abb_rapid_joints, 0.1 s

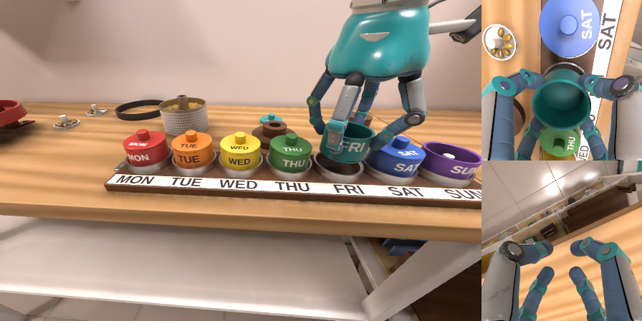R joints 44 119 -64 87 119 -74 -58, 283 -682 132, 0 1 -100, 79 62 1, 29, tips 0 -22 123, 21 0 123, 0 21 123, -21 0 123. L joints 90 26 -76 100 -97 83 -19, 408 -11 72, 12 -7 -99, -36 -93 2, 52, tips 0 33 123, 33 0 123, 0 -33 123, -33 0 123. Torso joints 422. Base. Head 24 34. Camera 158 35 172, 76 33 -56, 40 -92 0
T_ROB_R: MoveAbsJ [43.6,119.4,-64.3,87.5,118.8,-74.0,-57.9], vmax, fine, tool0;
T_ROB_R: g_MoveTo 29.1;
T_ROB_R: Set_thumb [0.0,-21.5,123.1];
T_ROB_R: Set_index [21.4,0.0,123.3];
T_ROB_R: Set_middle [0.0,21.0,122.8];
T_ROB_R: Set_ring [-21.3,0.0,123.3];
T_ROB_L: MoveAbsJ [89.9,25.9,-75.9,100.0,-97.1,82.8,-19.0], vmax, fine, tool0;
T_ROB_L: g_MoveTo 51.9;
T_ROB_L: Set_thumb [0.0,32.6,122.7];
T_ROB_L: Set_index [32.8,0.0,122.7];
T_ROB_L: Set_middle [0.0,-32.7,123.0];
T_ROB_L: Set_ring [-32.9,0.0,122.6];
Set_torso [421.9];
Set_base [0.0,0.0,0.0];
Set_head [23.7,34.4];

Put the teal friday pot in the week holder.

T_ROB_R: g_MoveTo 29.3;
T_ROB_R: Set_thumb [0.0,-21.1,122.3];
T_ROB_R: Set_index [21.3,0.0,123.3];
T_ROB_R: Set_middle [0.0,21.5,122.6];
T_ROB_R: Set_ring [-21.7,0.0,122.6];
T_ROB_L: MoveAbsJ [88.8,25.4,-76.8,99.6,-97.8,82.1,-19.1], vmax, fine, tool0;
T_ROB_L: g_MoveTo 37.5;
T_ROB_L: Set_thumb [0.0,18.7,118.3];
T_ROB_L: Set_index [13.7,2.0,116.6];
T_ROB_L: Set_middle [-3.0,-12.7,116.0];
T_ROB_L: Set_ring [-12.1,2.0,114.7];
Set_base [0.2,0.0,0.0];
Set_head [23.6,34.4];
